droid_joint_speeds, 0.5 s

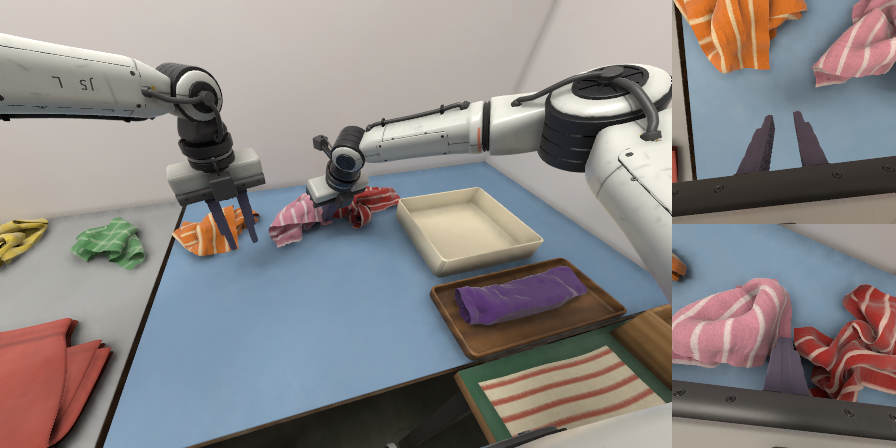R joints 104 24 -120 79 90 -50 44, 644 -129 17, 42 9 -90, 24 -97 1, 0. L joints 120 10 -126 75 -52 73 63, 523 69 99, 0 -1 -100, 24 -97 1, 29. Torso joints 223. Base. Head -15 42. Camera 150 -21 439, 72 -19 -67, -26 -97 0

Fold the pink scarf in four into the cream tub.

[0.07, 0.16, -0.06, 0.38, -0.20, 0.02, 0.28, 1.00, 0.00, 0.00, 0.00, -0.01, 0.00, 0.00, 0.00, 0.77, -0.001, 0.000, 0.000, 0.000, 0.00, 0.00]
